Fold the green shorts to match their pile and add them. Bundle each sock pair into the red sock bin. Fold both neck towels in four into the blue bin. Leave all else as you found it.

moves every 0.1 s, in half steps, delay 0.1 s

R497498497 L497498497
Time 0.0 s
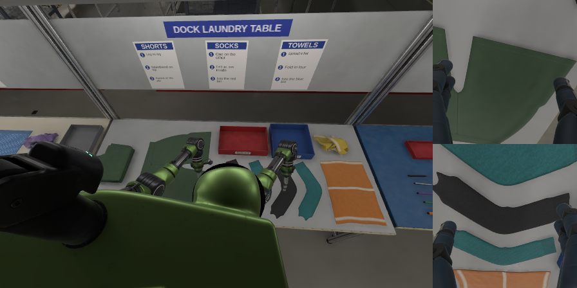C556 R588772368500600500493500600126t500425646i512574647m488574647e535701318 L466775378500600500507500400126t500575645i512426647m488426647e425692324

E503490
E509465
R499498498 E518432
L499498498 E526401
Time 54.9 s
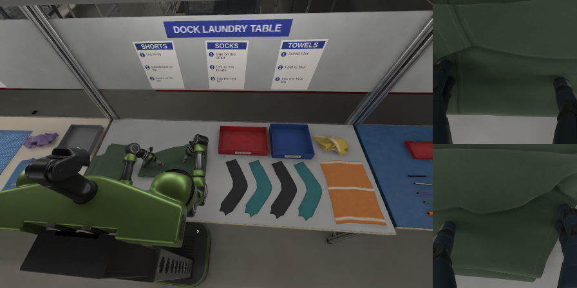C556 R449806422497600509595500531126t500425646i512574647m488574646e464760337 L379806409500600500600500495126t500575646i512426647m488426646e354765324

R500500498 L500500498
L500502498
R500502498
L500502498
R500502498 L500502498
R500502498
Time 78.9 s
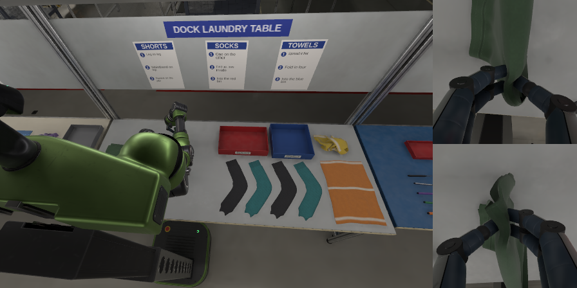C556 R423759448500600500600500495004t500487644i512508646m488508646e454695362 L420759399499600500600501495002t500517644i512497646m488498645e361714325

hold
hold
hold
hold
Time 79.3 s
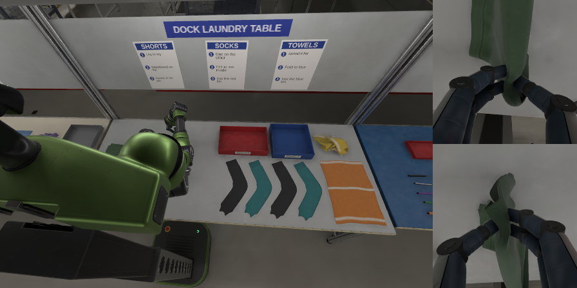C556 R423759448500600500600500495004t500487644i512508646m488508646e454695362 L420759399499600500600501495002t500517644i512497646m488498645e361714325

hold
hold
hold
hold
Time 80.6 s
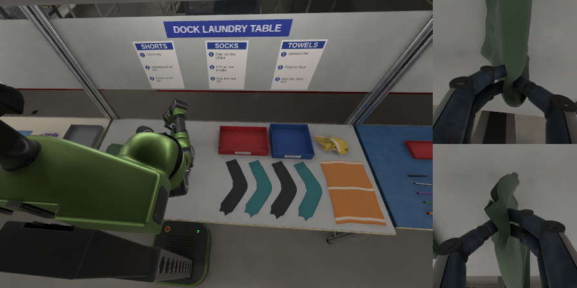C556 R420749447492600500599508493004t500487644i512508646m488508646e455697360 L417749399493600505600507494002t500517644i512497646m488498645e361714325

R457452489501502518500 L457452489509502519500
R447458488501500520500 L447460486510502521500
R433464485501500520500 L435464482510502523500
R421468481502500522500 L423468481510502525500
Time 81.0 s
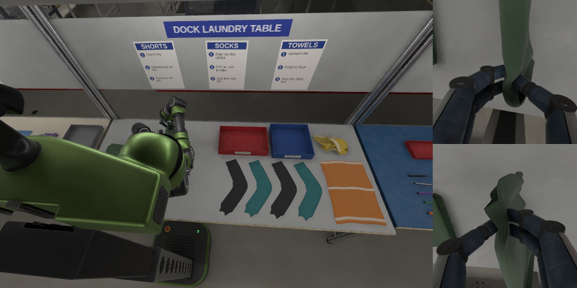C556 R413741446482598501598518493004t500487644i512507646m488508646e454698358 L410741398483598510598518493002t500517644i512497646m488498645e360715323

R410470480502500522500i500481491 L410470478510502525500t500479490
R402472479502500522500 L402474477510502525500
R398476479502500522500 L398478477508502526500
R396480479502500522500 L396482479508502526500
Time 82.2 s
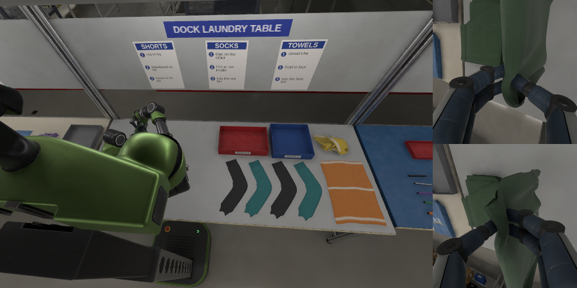C556 R366734439453588504588547494003t500487644i512507646m488507646e441697356 L363734390451584523586551494002t500516644i512497646m488497645e351715304

R415498490501500514500 L413500488503500514500
R415498490501502512500 L413498488503500512500
R415498492501502512500 L413498488503500512500
R419496492501500512500 L417498490
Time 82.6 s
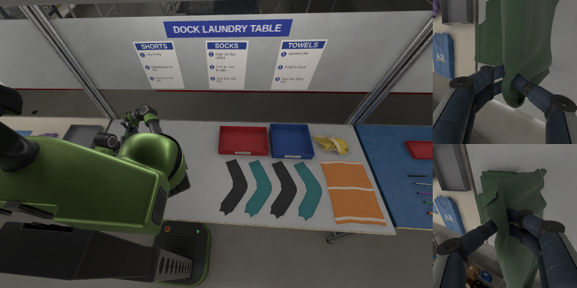C556 R352734438447585504584553494003t500487644i512507646m488507646e435693357 L348735389446581524582557494002t500516643i512496646m488497645e351715298

R443498494 L441498492500500506500
L468498494500500504500
R492498497
hold
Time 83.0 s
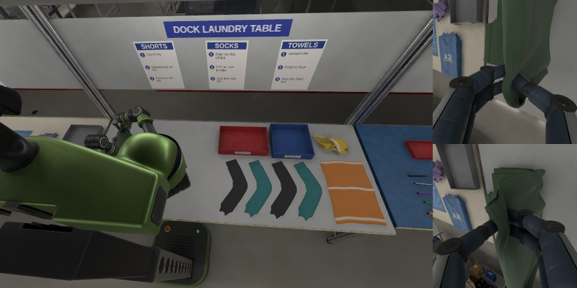C556 R342734437443582504582557494003t500487644i512507646m488507646e432691359 L339735388444579524580559494002t500516643i512496646m488497645e353714296

hold
hold
B500501500
B500506500
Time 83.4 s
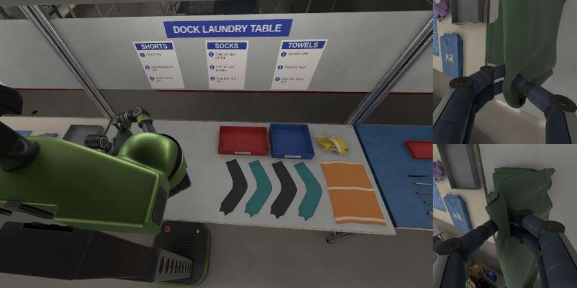C556 R342734437443582504582557494003t500487644i512507646m488507646e431691359 L339735388443579524580560494002t500516643i512496646m488497645e352714296

B500514500
B500525500
B500534500
B500543500
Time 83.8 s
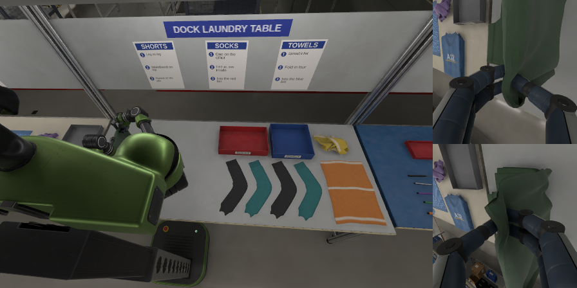C556 R337734438443582504582557494003t500487644i512507646m488507646e422691360 L333734389443578524580560494002t500516643i512496646m488497645e343714297

B499550500
B499555500
B499558500
B499561499
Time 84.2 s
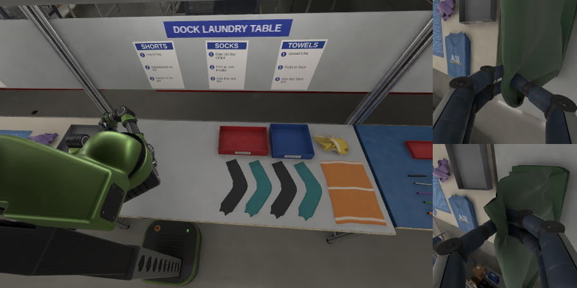C556 R314734439443582504582557494003t500487644i512507646m488507646e400691361 L310735390443579524580560494002t500516643i512496646m488497645e321714298

B499561499
B499560500
R502496498 B499557500
B499552500
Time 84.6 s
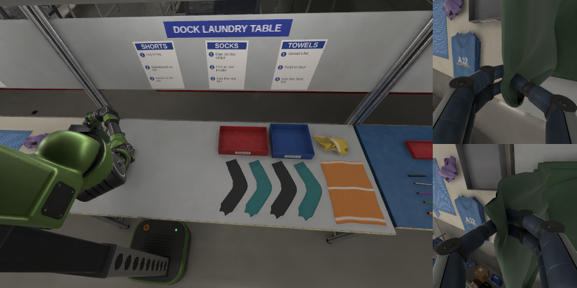C556 R288734441443582504582557494003t500487644i512507646m488507646e375691362 L285735392443579524580559494002t500516643i512496646m488497645e296714300

B500546500
B500538500
B500530500
B499520500
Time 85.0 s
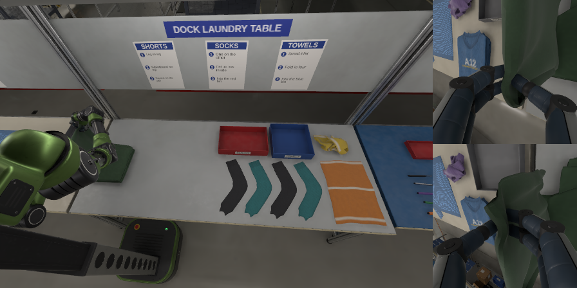C556 R270734442443582504582557494003t500487644i512507646m488507646e359691363 L266735393444579525580559494002t500516643i512496646m488497645e279714301

B500510500
hold
hold
hold
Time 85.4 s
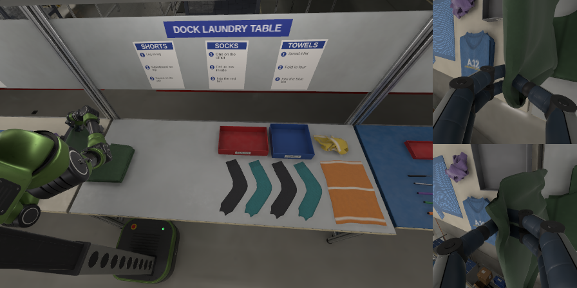C556 R266734442443582504582557494003t500487644i512507646m488507646e356691363 L262735393443579525580559494002t500516643i512496646m488497645e276714301

hold
hold
hold
hold
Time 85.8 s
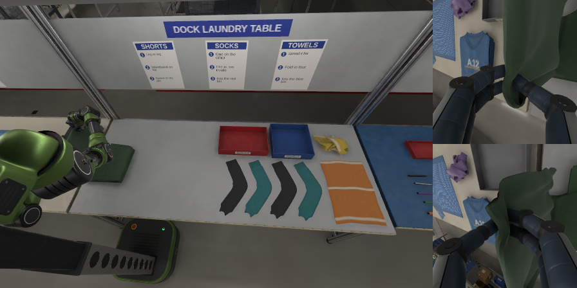C556 R267734442443582504582557494003t500487644i512507646m488507646e356691364 L263735393443579525580560494002t500516643i512496646m488497645e277714301

hold
hold
hold
hold
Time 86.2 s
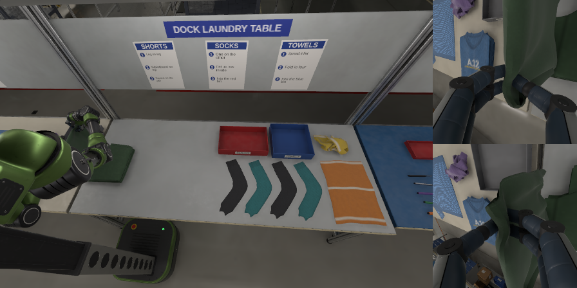C556 R267734442443582504582557494003t500487644i512507646m488507646e356691364 L263735393443579525580560494002t500516643i512496646m488497645e277714301

hold
hold
hold
hold
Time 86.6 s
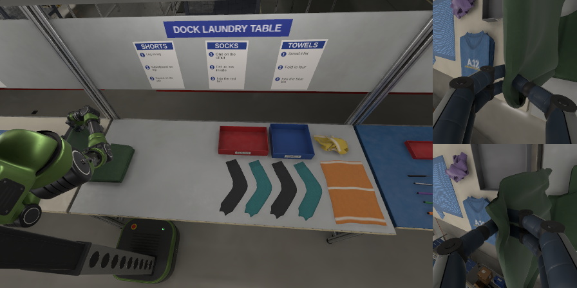C556 R267734442443582504582557494003t500487644i512507646m488507646e356691364 L263735393443579525580560494002t500516643i512496646m488497645e277714301

hold
hold
hold
R484498499 L484498499500500502500
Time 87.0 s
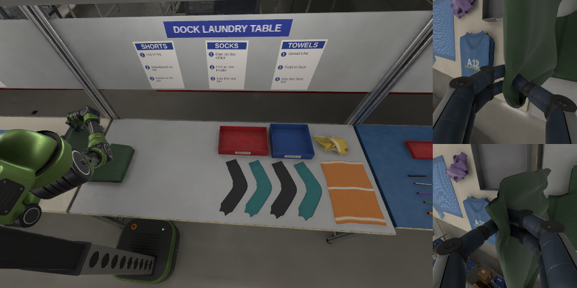C556 R267734442443582504582557494003t500487644i512507646m488507646e356691364 L263735393443579525580560494002t500516643i512496646m488497645e277714301

R464498501 L464498501500500504500
R448496500 L450496502500500506500
R444498500 L444496502501500508500
R442496500 L444496502501500508500
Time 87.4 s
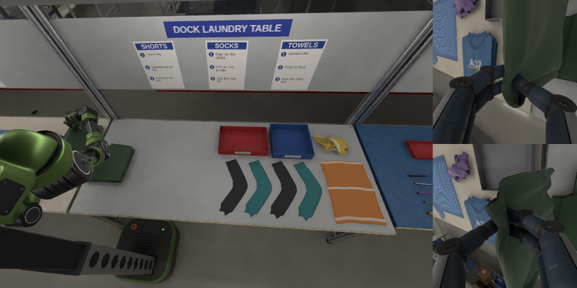C556 R262734442443582504582557494003t500487644i512507646m488507646e353688365 L258735394442578525579561494002t500516643i512496646m488497645e278714301

R444496500 L446496502503500508500
R462496501 L462496501
hold
L496496498500500502500
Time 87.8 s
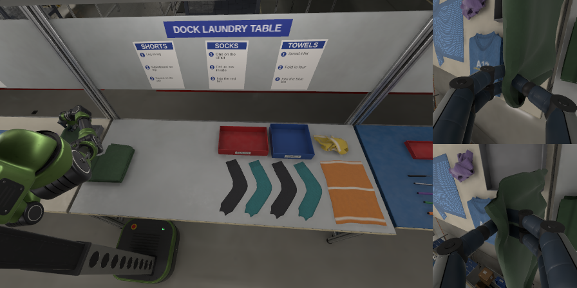C556 R252734443443582504582557494003t500487644i512507646m488507646e346680370 L249734395439575525577564495002t500516643i512496646m488497645e279715302

hold
hold
R502496496500500502500
R502496496 L502498496
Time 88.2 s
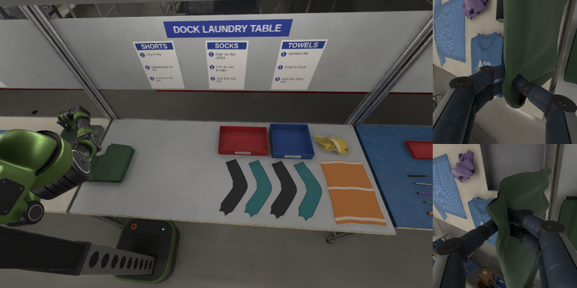C556 R252734443443582504582557494003t500487644i512507646m488507646e346680370 L248734395439575525577564495002t500516643i512496646m488497645e279715303

hold
hold
hold
R504496498
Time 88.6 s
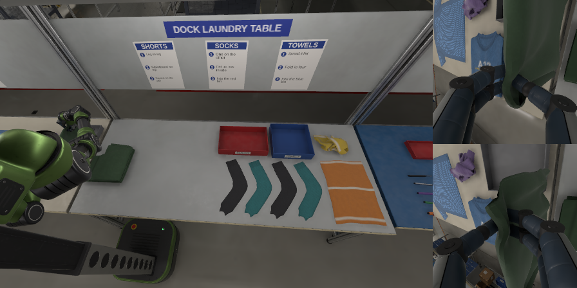C556 R252734443443582504582557494003t500487644i512507646m488507646e346680370 L248734395439575525577564495002t500516643i512496646m488497645e279715302

R506494498 L506498498
hold
hold
hold
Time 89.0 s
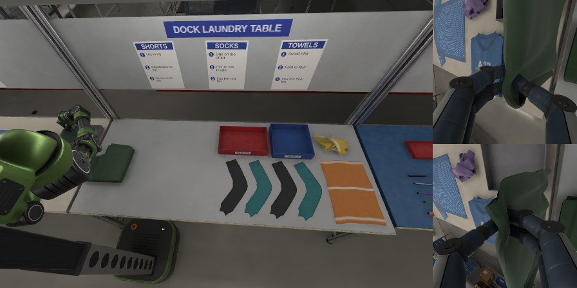C556 R252734443443582504582557494003t500487644i512507646m488507646e346680370 L249734395439575525577564495002t500516643i512496646m488497645e279715302

hold
hold
R504502496 L502502496
R504516496e500516502 L502516496e500518500
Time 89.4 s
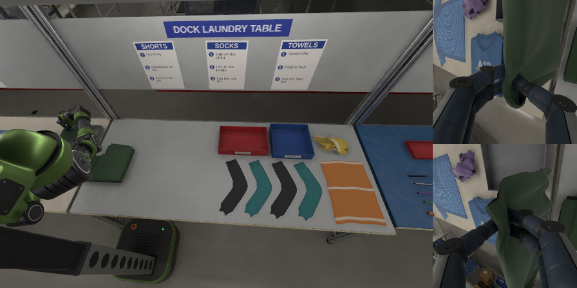C556 R252734443443582504582557494003t500487644i512507646m488507646e346680369 L249734395439575525577564495002t500516643i512496646m488497645e279715302

R504536498e500532502 L502536496e500536500
R504552498e498548504 L502552498e500552500
R502558498e498550504 L502560498e500556500
R502556498e498552504 L502556498e500556500
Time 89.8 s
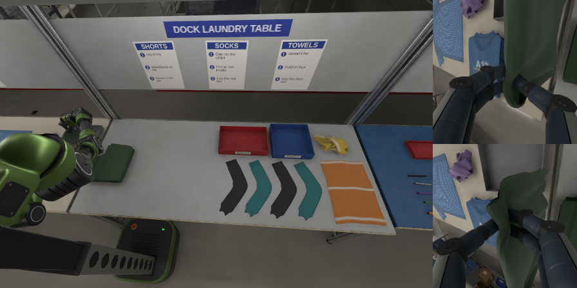C556 R252740443443582504582557494003t500487644i512507646m488507646e346686370 L249741394439575525577564495002t500516643i512496646m488497645e279721302

R502544498e500556500 L504544498e498556504
R504526498e500540500 L504526498e498540506
hold
hold
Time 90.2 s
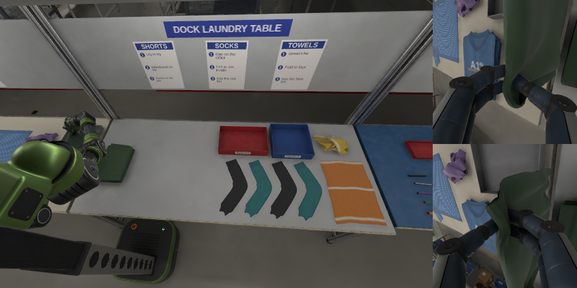C556 R252748443443582504582557494003t500487644i512507646m488507646e346694369 L249748395439575525576564495002t500516643i512496646m488497645e279728302

R504498496 L502498496
hold
hold
hold
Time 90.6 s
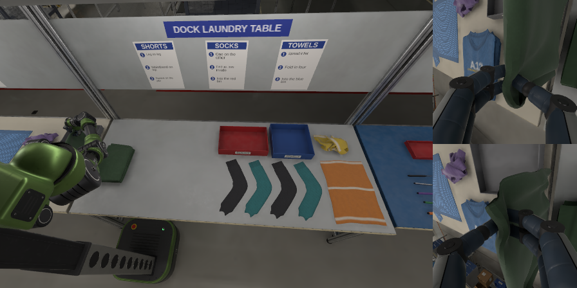C556 R252748443443582504582557494003t500487644i512507646m488507646e346694369 L249748394439575525577564495002t500516643i512496646m488497645e279728302

hold
R516512497500500502500 L518514497
R532528496 L532530496498498500500
R546542495500500504500 L546542495496498500500
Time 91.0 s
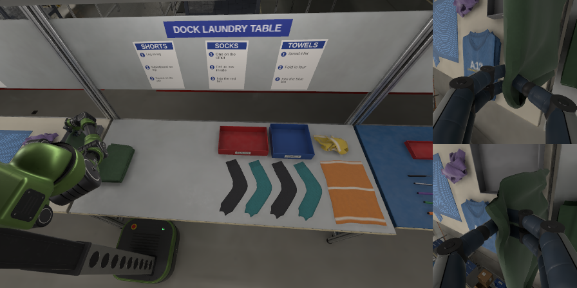C556 R253749443443582504582558494003t500487644i512507646m488507646e347695369 L250749394439575525577564495002t500516643i512496646m488497645e279728301

R552544492 L552542496494496500500
R554540492502502504500 L556540496494496502500
R556538494 L556538494496496502500
R558534494504502502500 L558536494496496502500
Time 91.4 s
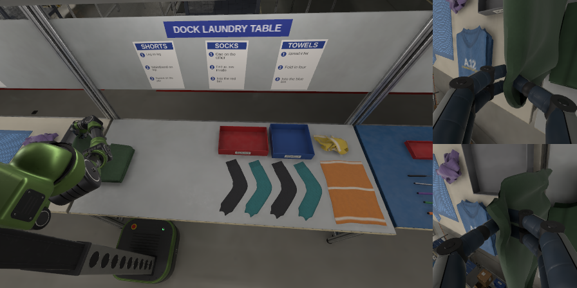C556 R261756442441581505581559494003t500487644i512507646m488507646e353701366 L258756394437575521576565494002t500516643i512496646m488497645e277728301

R558534492504502502500 L560536494496496500500
R560534492504502504500 L560534494496496502500
R560534494504502504500 L560534494496496502500
R560534494504502504500 L560534494496496502500
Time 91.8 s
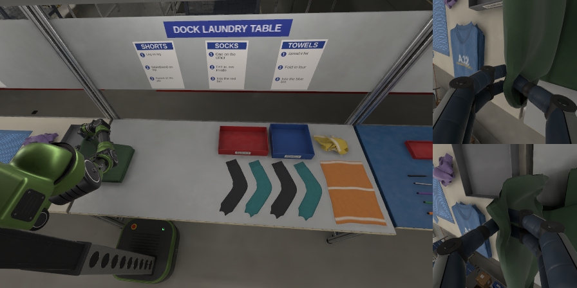C556 R269761442441580507580560494003t500487644i512507646m488507646e357705363 L266761393436575518575566495002t500516643i512496646m488497645e275728301

R560534494 L560534494
R560534494502502504500 L560534496496498502500
R560534494502502504500 L560536494496498502500
R560536492502502504500 L560536494496496502500
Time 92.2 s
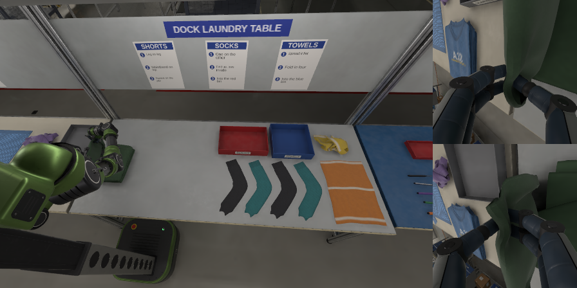C556 R280768441439579509579561495003t500487644i512507646m488507646e364711359 L276768393434574515574567495002t500516643i512496646m488497645e273729305

R560534494502502504500 L560536494496496500500
R558534494502502504500 L558534494496496500500
R558534494502502504500 L558534494496498502500
R558536494502502504500 L558534494496498502500
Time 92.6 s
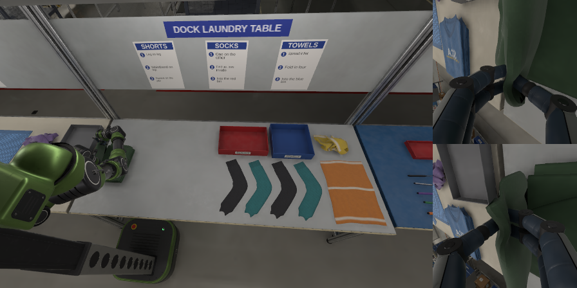C556 R288773441438578510578563495003t500487644i512507646m488507646e367713358 L284773392433573512574568495002t500516643i512496646m488497645e273729308

R560534494502502504500 L560534494496498502500
R560534494502502504500 L560534494496496502500
R560534494502502504500 L560534494496496502500
R558534494502502504500 L560534494496496504500
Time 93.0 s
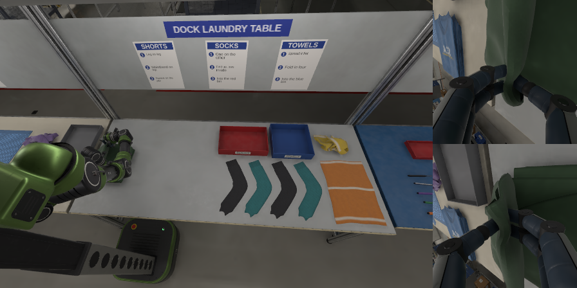C556 R298780440436576512576565494003t500487644i512507646m488507646e373715355 L295780391431572509572569494002t500516643i512496646m488497645e276729314

R560534494502502504500 L560534496496496502500
R560532494502502504500 L560534494496496502500
R560532494502502504500 L560532494
R560530494504502504500 L562530494498498502500
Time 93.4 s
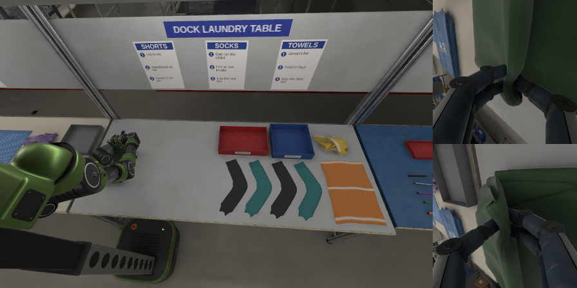C556 R308785439435574514575566494003t500487644i512507646m488507646e376716355 L304786391430571506571571495002t500516643i512496646m488497645e280729320

R562528494 L562528494
R564526493504502504500 L564526493
R560524494 L560524494
R544516495502502502500 L544516495
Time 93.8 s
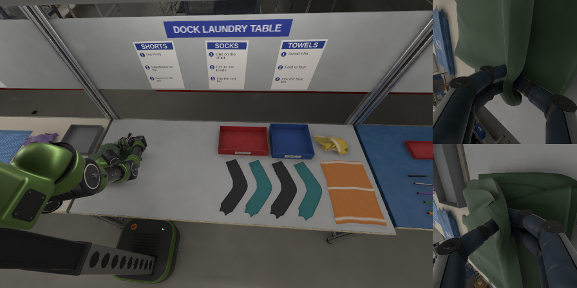C556 R318790438433573516573568495003t500487644i512507646m488507646e380717355 L314790390429570505570572495002t500516643i512496646m488497645e285729325

L524508496
hold
hold
hold
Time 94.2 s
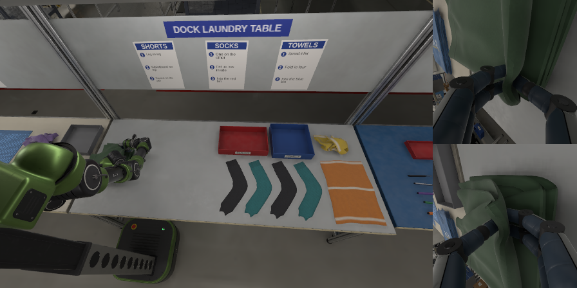C556 R322792438433572517573568495003t500487644i512507646m488507646e381717355 L319792390429570505570571495002t500516643i512496646m488497645e286729326

hold
hold
R500498498
R498498498
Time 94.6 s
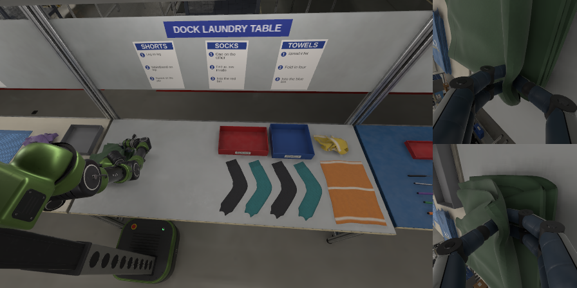C556 R322792438433573517573568495003t500487644i512507646m488507646e381717355 L319792390429570505570571495002t500516643i512496646m488497645e286729326

hold
hold
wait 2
R506500498 L506500498
R512502497 L512500497500500498500
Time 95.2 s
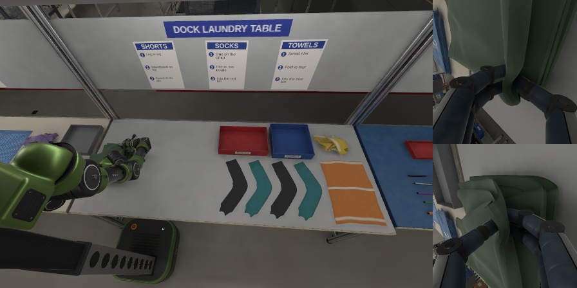C556 R322792438433573517573568495003t500487644i512507646m488507646e381717355 L318792390429570505570571495002t500516643i512496646m488497645e286729326

R518502499 L518500497
R520502499 L520500497
R520500499 L520500497
R518500497 L520500497
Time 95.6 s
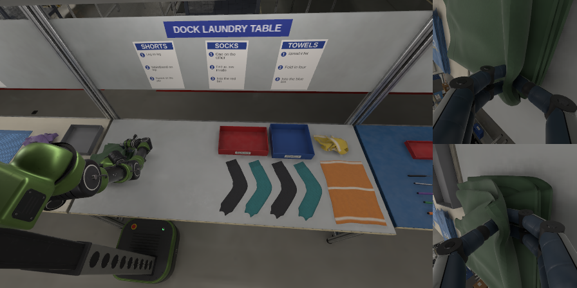C556 R324793438433573517573568495003t500487644i512507646m488507646e382717356 L321792390430571505571571495002t500516643i512496646m488497645e288728327

R514500497 L514500497
hold
hold
R500498498500502500500
